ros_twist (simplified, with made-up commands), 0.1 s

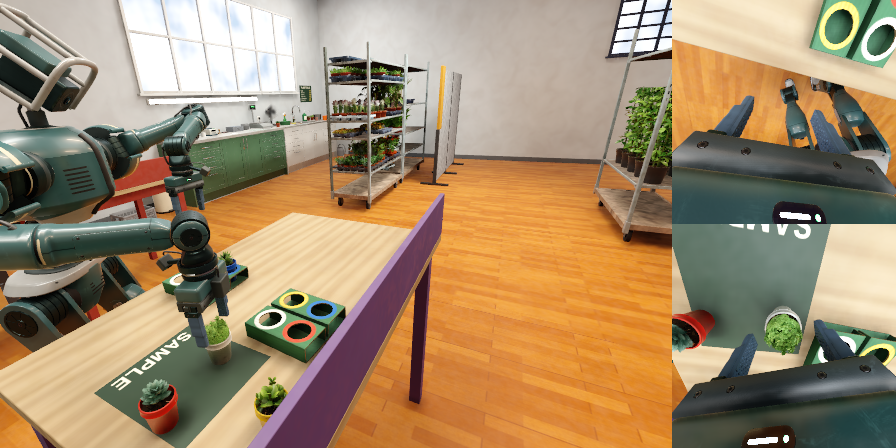R 524 -370 87, 1 2 -100, 17 99 2, 80. L 316 120 178, 0 0 -100, -48 -87 0, 80. Base. Camera 765 -913 501, 3 93 -36, 100 -5 -4

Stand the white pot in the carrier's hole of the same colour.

right_twist: {linear: {x: 0.009, y: -0.003, z: -0.079}, angular: {x: 0.00, y: 0.00, z: 0.00}}
right_gripper: {position: 0.080}
left_twist: {linear: {x: 0.000, y: 0.000, z: 0.000}, angular: {x: 0.00, y: 0.00, z: 0.00}}
left_gripper: {position: 0.080}
cmd_vel: {linear: {x: 0.000, y: 0.000}, angular: {z: 0.00}}
